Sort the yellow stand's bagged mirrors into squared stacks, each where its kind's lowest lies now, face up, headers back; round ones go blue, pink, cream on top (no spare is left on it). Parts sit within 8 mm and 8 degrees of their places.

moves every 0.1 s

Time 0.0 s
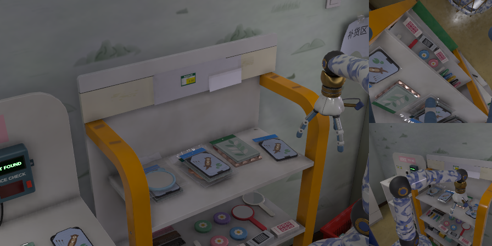C528 R610701587500600500434500425142t500418647i571541647m429541647e622629507

hold
Rt500498499i502501499m498501499
Rt500490495i509505495m491505495
Rt500481488i517510489m483510489
Rt500477483i521512484m479512484
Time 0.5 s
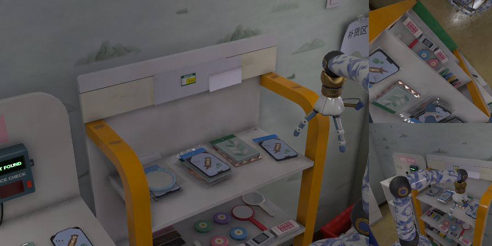C528 R610701587500600500434500425142t500404638i582548640m418548640e622629507

Rt500482485i517510486m483510486
Rt500491491
Rt500497497
hold
hold
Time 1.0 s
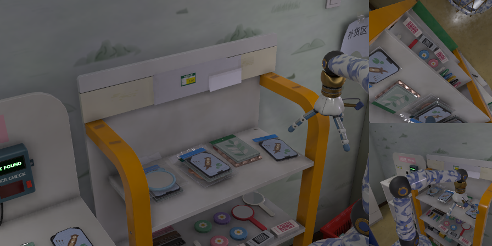C528 R610701587500600500434500425142t500391627i596555629m404555629e622629507

B502502495
B509506481
B517510464
B524514449
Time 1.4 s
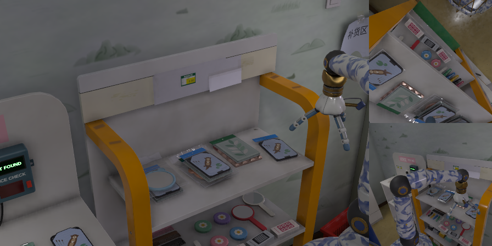C528 R612701589500600500430500428142t500391627i596555629m404555629e619629508

B528516440
B530517437
B527516441
B523514450
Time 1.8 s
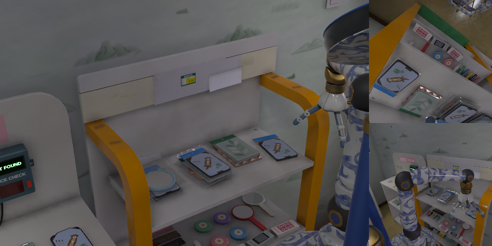C528 R616701594500600500418500442142t500391627i596555629m404555629e608629513

B515509466
B508505484
hold
hold
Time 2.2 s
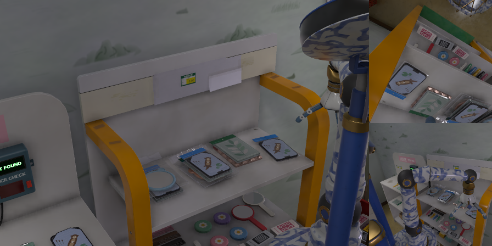C528 R618701596500600500415500448142t500391627i596555629m404555629e605629515

hold
hold
R495493500
R488485499
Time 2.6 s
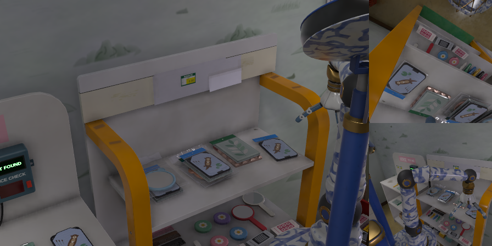C528 R617700596500600500415500447142t500391627i596555629m404555629e605629515

R474476497
R460470496
R452468496
R454471496
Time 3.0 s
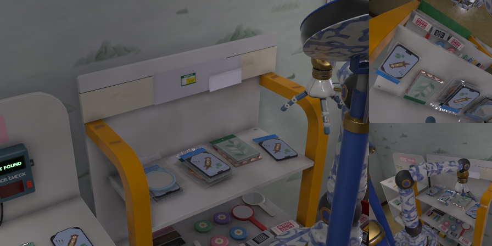C528 R601688595501600500415500447142t500391627i596555629m404555629e605628513

R468479497
R483488499
R493495500500500501500
hold
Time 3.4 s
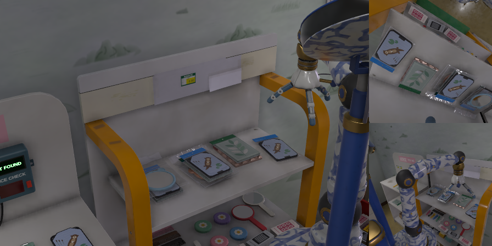C528 R591681595500600500415500447142t500391627i596555629m404555629e604628514

hold
hold
R496500500500503500500t500503502i497498502m503498502
R489500500500507500500t500509507i491495506m508495506
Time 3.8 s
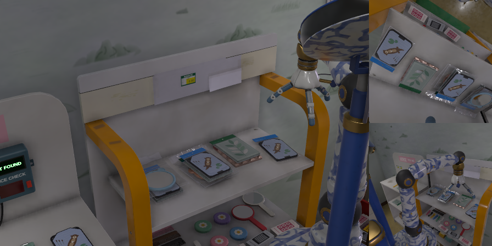C528 R591682595500600500414500449142t500391627i595555629m405555629e604628514

R475502501500515500500t500512510i489493508m511493508
R461506502500523500500t500512509i489494508m511494508
R452514502500529500500t500512509i490494508m510495508
R447523502500532500500t500511507i489494508m510495507
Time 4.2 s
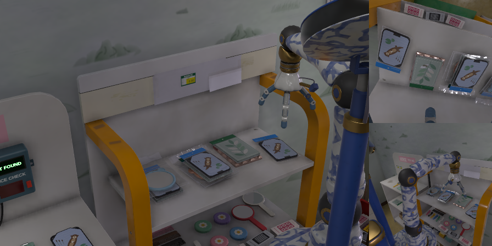C528 R575685596501600500402501479142t500406639i582547639m418548639e600629517

R445532501500533501500t500510507i490494508m511494508
R445539501500533501500t500509505i490494506m510494506
R445544502501533501500t500507503i496497503m504497503
R445546502501533501500t500501500i496498501m504497501
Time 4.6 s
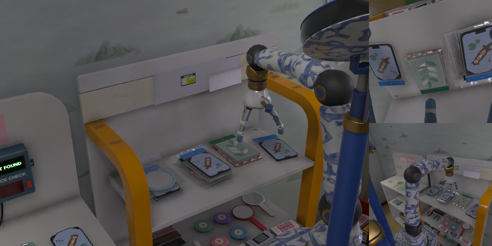C528 R552701597501600500404501529142t500418646i571541646m428541646e590631525

R445547501501533501500t500499500
R445546501500533501500t500500501
R448541502500531502500t500501500i497498501m503498501e461517514
R455534502501526502500t500503500i501500500m500501500
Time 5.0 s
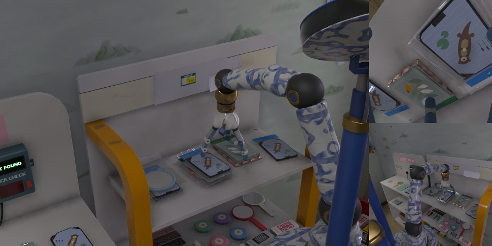C528 R528721598501600499429501571142t500418647i569540647m431539646e574637533

R469525501501518501500i501500500m499501500
R485516501501510501500t500501500m499501500
R495507501
hold
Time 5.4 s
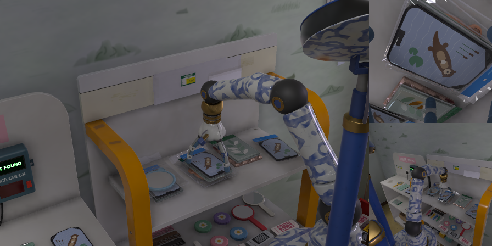C528 R519729599500600500444500583142t500420646i569540647m431540647e567641536

R500500500
hold
R500501500t500503500i498499500m502498500
R500510499t500509500i493496500m507496500
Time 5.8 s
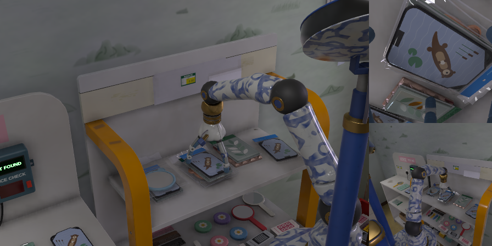C528 R519730599500600500443500582140t500422647i568539647m432539647e567641536

R500518498t500512500i490495500m510494500
R500514499t500510500i491495500m510494500
R500506499t500507500i491495500m510495500
Rt500505500i491495500m510494500
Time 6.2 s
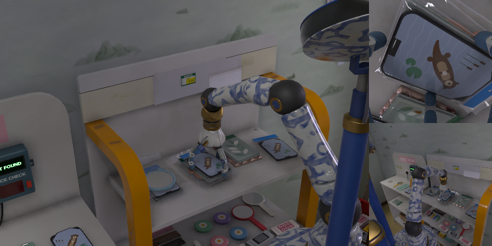C528 R519735598500600500443500582113t500435647i556532647m445532647e565642536

R500500500t500504500i492495500m504498500
Rt500503500i502501500m499501500
Rt500499501i495498501m506498501
Rt500503501i488495501m514493501
Rt500507501i483491500m518490500
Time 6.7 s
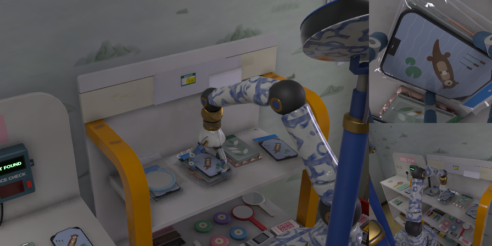C528 R519735598500600500443500582111t500436647i556531647m446530647e565642536

R500499500
R500497500m516493500
R500493500i484494501
R501489500
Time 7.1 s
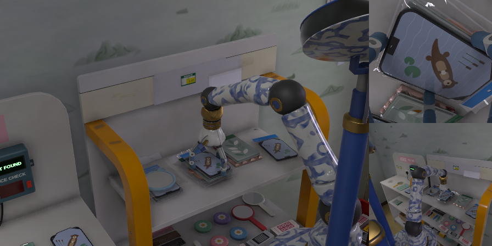C528 R519733598500600500443500582109t500436647i555529647m446529647e566641536

R501485500
R500484500i484494500m517494500
R500490500
hold
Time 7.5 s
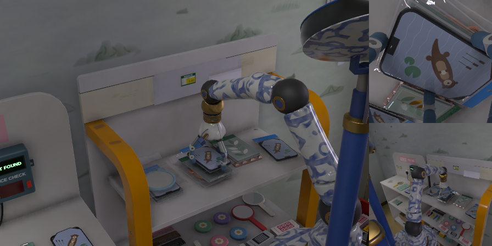C528 R519728598500600500443500582109t500436647i555529647m446529647e567640535

hold
R504500502500501500500
R511499506500502500500
R526499514500504500500
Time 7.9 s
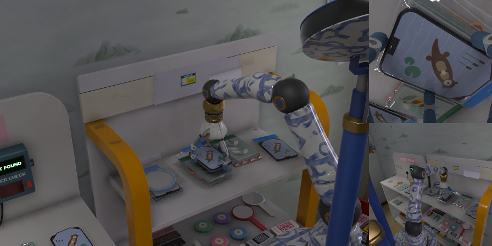C528 R521728599500600500444500583109t500436647i555529647m446529647e568640536

R540500522500507500500
R549500527499508500500
R553501529500509500500
R552505528500509500500i484495500m517495500
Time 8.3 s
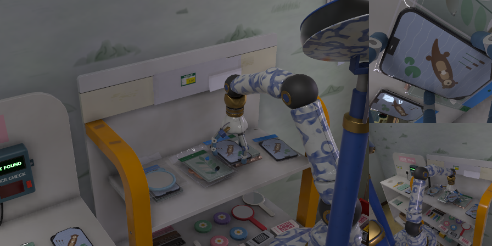C528 R542728610500600500454500589109t500436647i555529647m446529647e575639539

R546508524500507500500
R530510516500505499500
R516509509
R506505504
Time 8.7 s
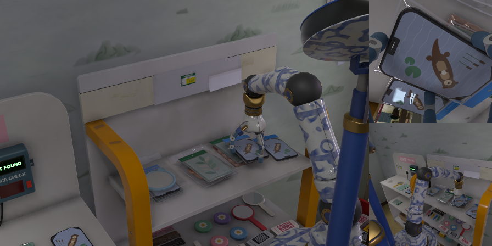C528 R556732617500600499462501592109t500437647i555530647m446529647e577639543

hold
hold
hold
R503500502m517495500
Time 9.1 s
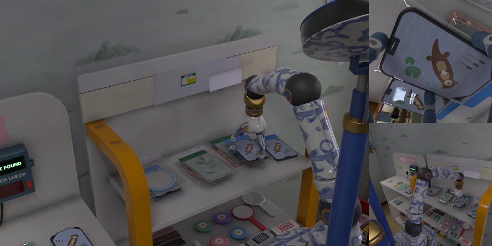C528 R557733617500600500462500592109t500437647i555530647m446529647e577640543

R509500506
R522499515501501501500
R534499523i483495500
R543500528
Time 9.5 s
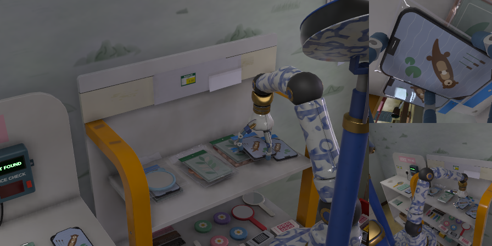C528 R564732621499600500462499593109t500437647i555530647m446530647e579640546

R546502530
R542507527500500499500
R533511522
R520513514
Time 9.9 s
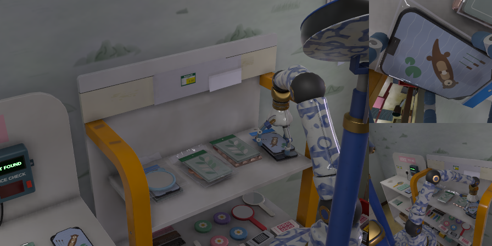C528 R584736634500600500462500593109t500437647i555530647m446530647e584645556

R509513506
R502511501
R500508500
hold
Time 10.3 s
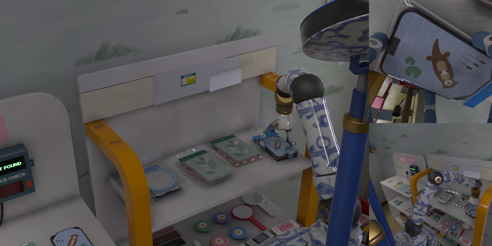C528 R587741635500600500462500593109t500437647i555530647m446530647e584647559

hold
R500500500
hold
Rt500505501i487496501m513496501
Rt500502500i496499500m504499500
Rt500499500i501500500m499500500
Rt500499500i501501500m499501500
Rt500498500i501501500m499501500
Rt500497500i502501500m498501500
Rt500494500i505503500m495504500
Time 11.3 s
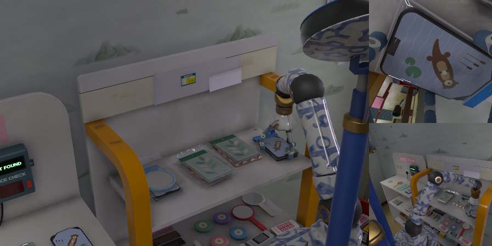C528 R587741635500600500462500593113t500435647i557531647m444531647e584647559

Rt500490499i509506500m490507500
Rt500490500i512509500m487509500
Rt500489499i511508498m488508498
hold
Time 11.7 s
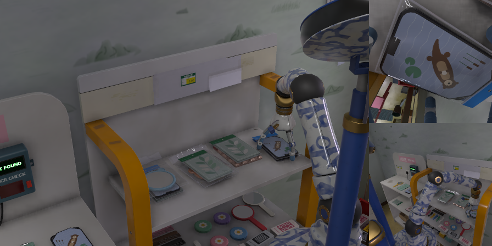C528 R587741635500600500462500593142t500422647i571540646m430540646e584647559

Rt500494498
hold
hold
R500499500t500499500
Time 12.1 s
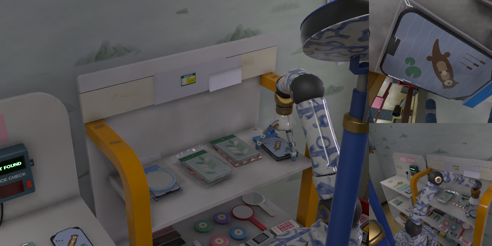C528 R587741635500600500462500593142t500416645i573542645m427542645e584647559

R500496500
R499492500
R497485498500498500500
R494479495500494500500
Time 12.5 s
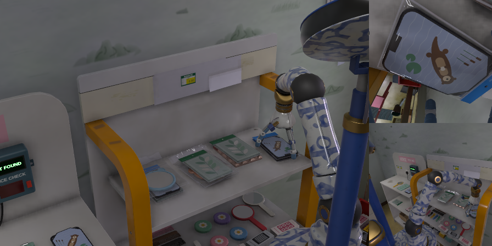C528 R586737635500600500461500592142t500415645i573542645m427542645e584646557

R484480490500483500500e497492488
R473484484499473500500
R466492480499466500500
R464497478500463500500
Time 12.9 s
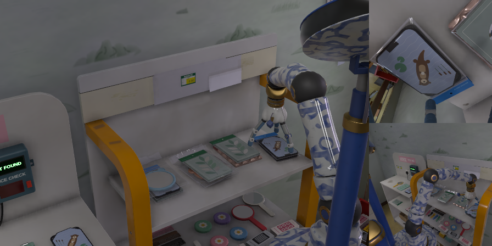C528 R575731629500600500431500572142t500415645i573542645m427542645e583642551

R461500477500461500500
R461500477500461499500
R461500477500460499500
R461500477500461500500
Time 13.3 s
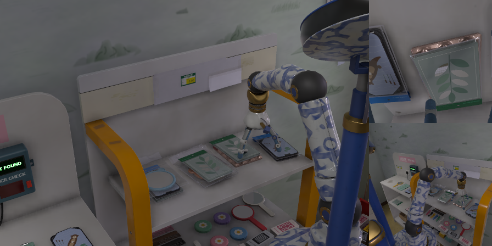C528 R558731620500600500402500520142t500415645i573542645m427542645e581639546

R461499478499462500500
R462499478499461500500
R461500477500461500500
R461500476500461500500
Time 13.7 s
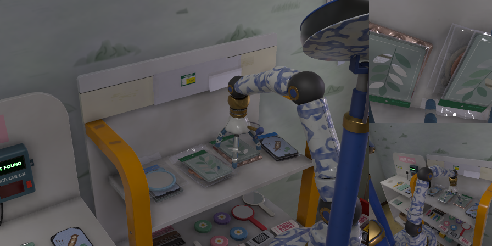C528 R542730611500600500405500468142t500415645i573542645m427542645e579639543

R462500477500462500500
R463500479500462500500
R467502481500466500500
R473506484500474500500
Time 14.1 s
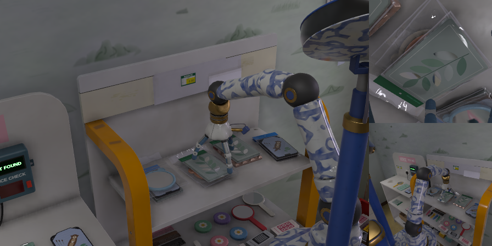C528 R524731601500600500443500418142t500415645i573542645m427542645e575640543

R483508490500484500500
R493508496499493501500
R499505499499498501500
hold
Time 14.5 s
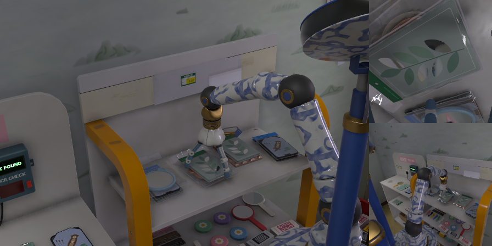C528 R519734599500600500457500410142t500415645i573542645m427542645e573641544

R500500500
hold
R500500500t500505501i499500501m501499501
R500505499t500511501i494497501m505497501
R499510498t500513501i491495501m509495501
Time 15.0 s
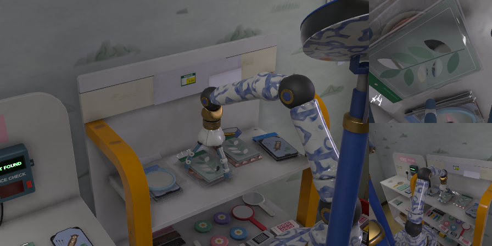C528 R519735598500600500456499410142t500421646i571541646m429541646e573641544

R499508498501501500500t500511500i490495501m510494501
R500504499t500508500i490494500m511494500
R501501499500500500500t500506500i489494500m510494500
R500500500t500498501i498499501m502499501
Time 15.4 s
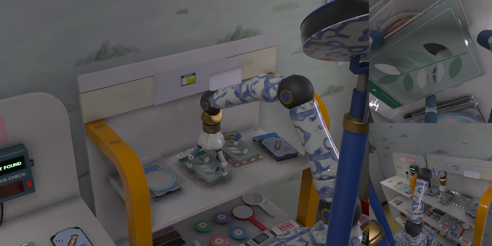C528 R519737598500600500455500410123t500431646i560534647m440536646e573642544

Rt500500502i496498502m505495502
Rt500506503i490494503m511491503
Rt500509502i488493502m512490502
Rt500512501i487492500m514489501
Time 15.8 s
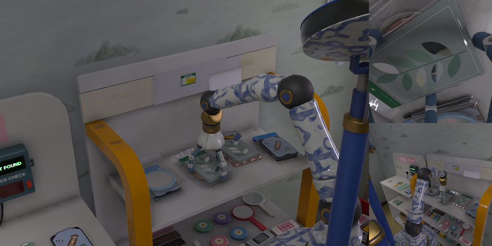C528 R519737598500600500456500410118t500429648i554531648m442534648e573642544

R500498500t500514501i489493500
R500496500m513489501
R500493500t500513501i492494500m513488501
R501490500i492493500
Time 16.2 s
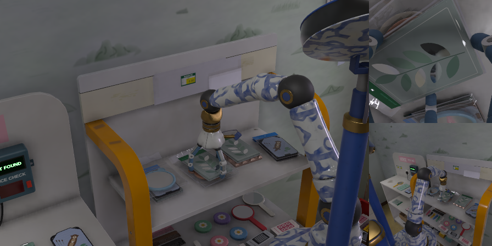C528 R519736598500600500456500410116t500430648i553531648m442534647e573641544

R501486500
R500484500t500512501m512487501
R500489500
hold
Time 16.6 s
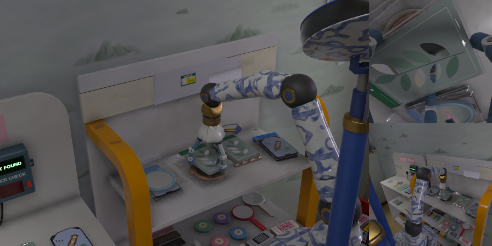C528 R519730598500600500456500410116t500430647i553530648m442533647e574640542

Ri493493500m511487500
hold
hold
R503499504m511487501
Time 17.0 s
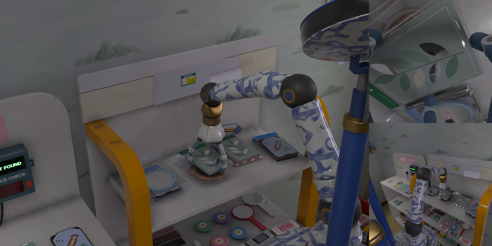C528 R519730598500600500456500410116t500429647i553529648m442533647e574640543

R508499509
R518500521
R528500533
R536499542500501500500i494494500m510486501
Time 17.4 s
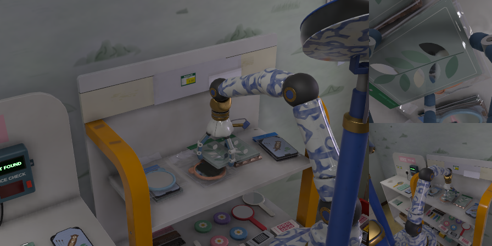C528 R529730609499600500456500410116t500429647i553529648m442532647e576641546

R539500545
R539504545500501499500
R536508542i495494500m511487501e504512521
R527511532
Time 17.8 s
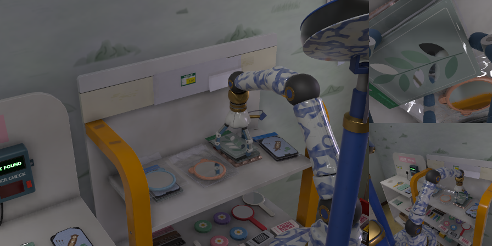C528 R546733627500600499454499411116t500429647i553528648m441531647e580645555

R517512519
R508511509
R502508503t500513502i496494501
hold
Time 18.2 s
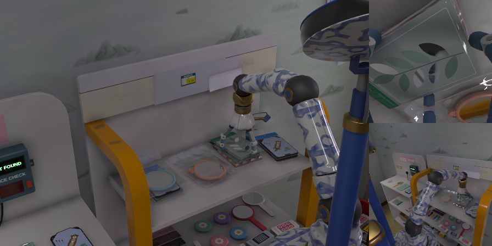C528 R549737630500600500454500411116t500429647i553527648m441531647e581648559

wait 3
R500500500t500507501i497498500m506494501
Rt500501500i500501500m500500501
R500497500t500499500i501501500m499500500
R500493499t500498500i502501500m499500500
